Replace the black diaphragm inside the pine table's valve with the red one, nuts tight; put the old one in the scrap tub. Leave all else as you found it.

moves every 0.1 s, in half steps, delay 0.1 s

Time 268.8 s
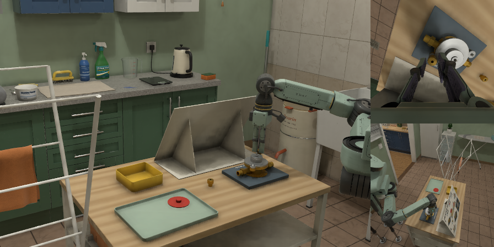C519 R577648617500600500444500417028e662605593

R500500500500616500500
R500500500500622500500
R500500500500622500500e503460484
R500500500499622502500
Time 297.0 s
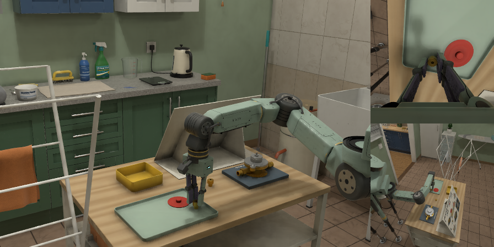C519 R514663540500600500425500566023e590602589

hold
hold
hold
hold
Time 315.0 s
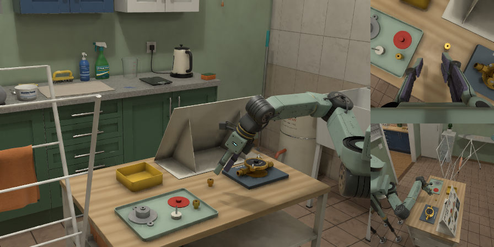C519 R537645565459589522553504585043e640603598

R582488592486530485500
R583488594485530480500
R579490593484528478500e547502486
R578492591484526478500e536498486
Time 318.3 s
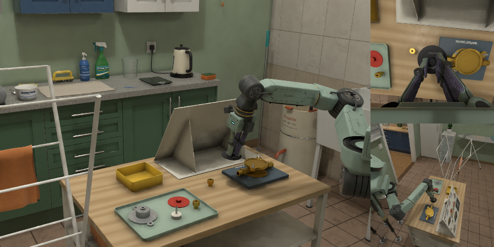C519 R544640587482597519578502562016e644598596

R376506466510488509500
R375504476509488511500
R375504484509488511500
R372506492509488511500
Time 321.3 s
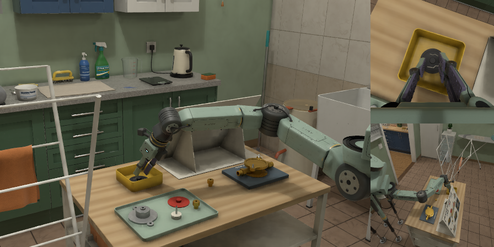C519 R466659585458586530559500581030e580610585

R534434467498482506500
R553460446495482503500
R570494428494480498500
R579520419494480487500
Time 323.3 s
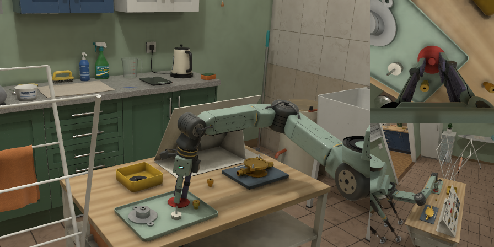C519 R500666549486599504527500596030e588608589

hold
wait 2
R500500500500500500482
hold
hold
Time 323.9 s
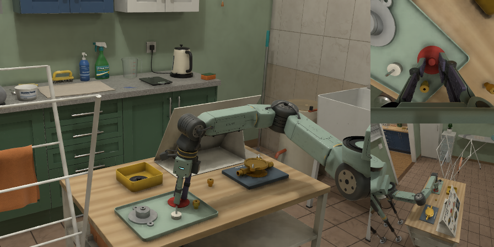C519 R500666549486599504527500596029e588609590

hold
hold
hold
R500492500
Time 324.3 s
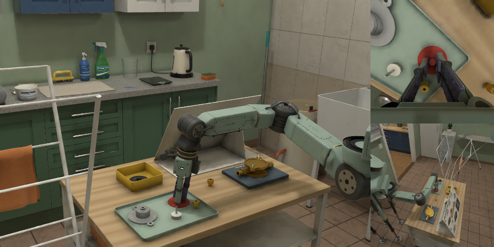C519 R500666549486599504527500596016e588609590

R500478500500500500495
R505460504500504500500
R513444511501510498500
R532442525501516498500
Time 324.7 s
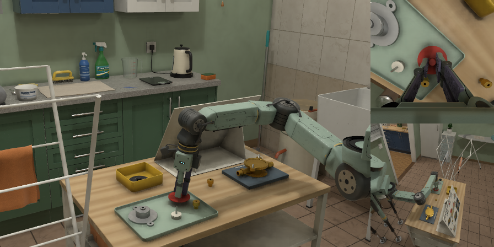C519 R501660550486599504529500596016e589606589

R557448544500522500500
R581462562498524499500
R592474572499526497500
R598484574499526497500e603496525
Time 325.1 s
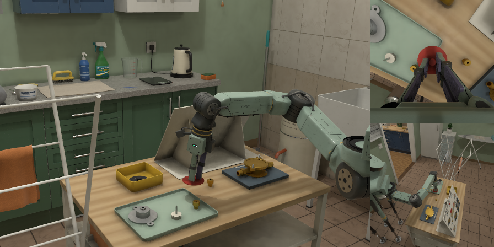C519 R514650560487599506544501590016e601600593

R600488575501528498500e609500521
R597488576501528498500
R599486577501528498500
R598486574499528497500
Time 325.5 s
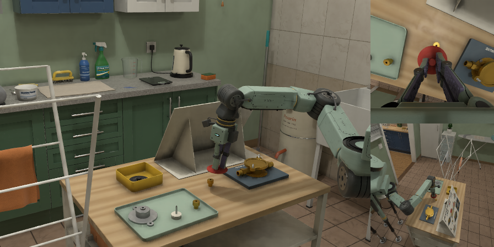C519 R536647576489599509562500579016e625599597

R596486573501528498500
R599486578501528498500
R599488577501526498500
R591496570500522500500
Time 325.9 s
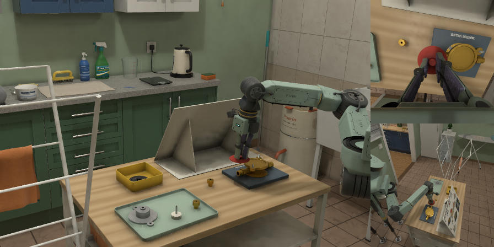C519 R557644593491599511577500564016e648599595

R577508561500520500500
R557522546501516498500e550522489
R532534525
R510534508503504499500
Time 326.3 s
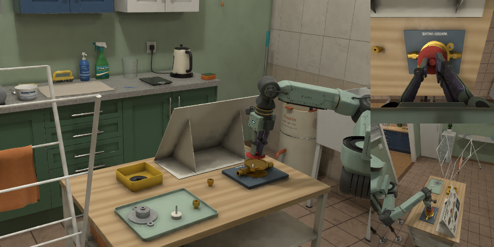C519 R572646604492599511585500553016e664603591

R502526501
R500514500500500500500
hold
hold
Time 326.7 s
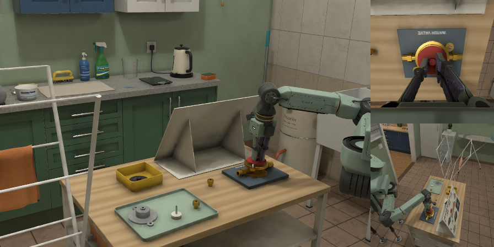C519 R572651605493599512585499553016e665605592

hold
R498502499
R497504501
R497508501
R499510502
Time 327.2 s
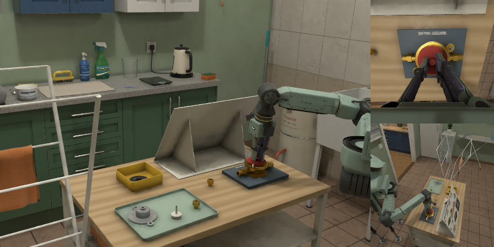C519 R572652605493599512585499553016e665606592

R500510500
R500508500
hold
R500500500
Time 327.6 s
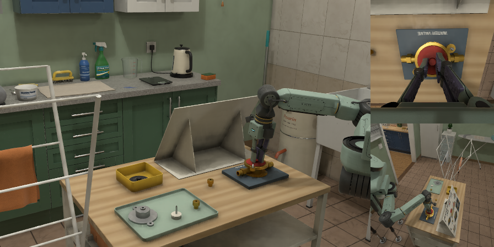C519 R572653605493599512585500553016e665607592

hold
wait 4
R500500500500500500527
hold
hold
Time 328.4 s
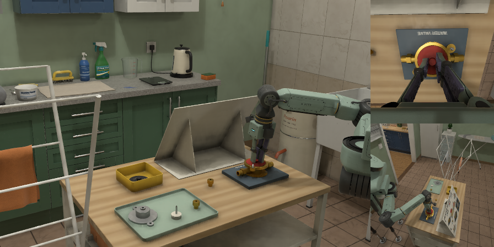C519 R572653605493599512585499553019e665606592

hold
hold
hold
R500496500
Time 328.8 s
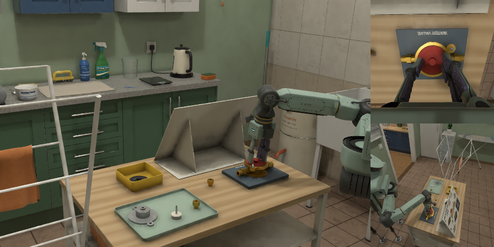C519 R572653605493599512585499553044e665606592

R500484500
R497468497501498503500
R486454485503492505500
R471452467505484510500
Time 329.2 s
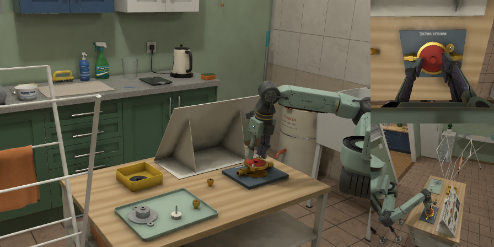C519 R571649604492599513584500554044e665605592

R448468439510478516500
R428488418515474520500
R416500403518472523500
R414506403518470521500
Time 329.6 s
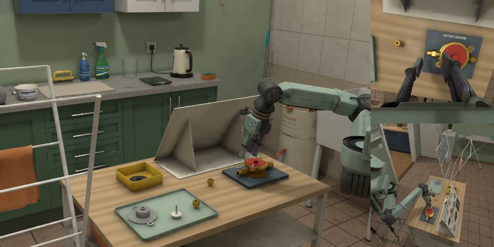C519 R559643590477596519574504568044e661602592

R415508401517468518500
R414508403515470513500
R412508402512468508500e395482512
R411506406508468501500e377492510
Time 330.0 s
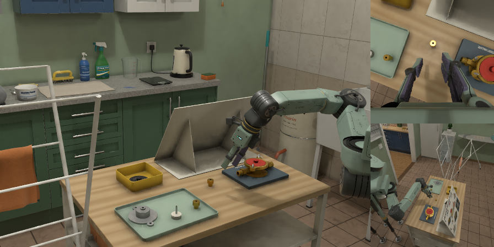C519 R538645566461589523554501584044e640598596

R407506404504468495500e355514507
R409506405499470489500e353512494
R409506405497470484500e356500476
R409504405494470481500e363496464
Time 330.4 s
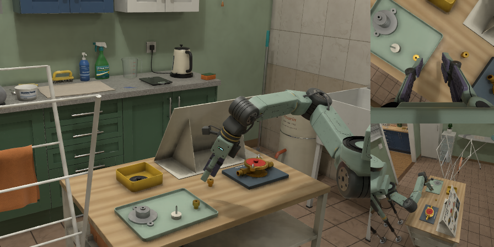C519 R518646546464592515533497594043e609598594

R410506408493472483500
R417512414492474485500
R438526438495478490500
R459538459496484494500
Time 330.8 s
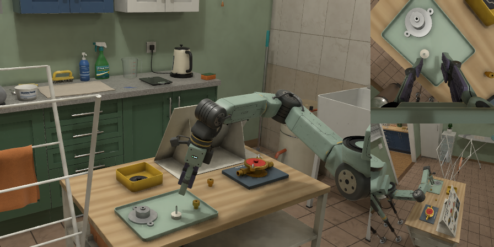C519 R503648529473596506516499599043e588599586

R481536481
R494526494497498501500
R500512500
hold
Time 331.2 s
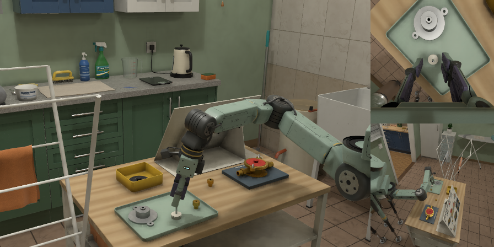C519 R499655525475597503510500599044e581603584

hold
hold
R501522503
R503542505
R503550503
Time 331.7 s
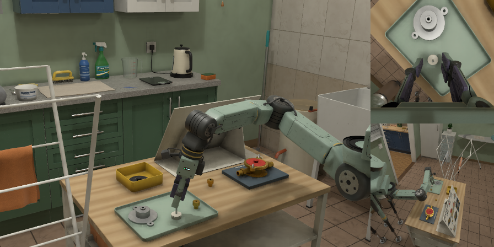C519 R499658526474597503511500599044e582605585

R502542501
R500530500
R500518500
hold
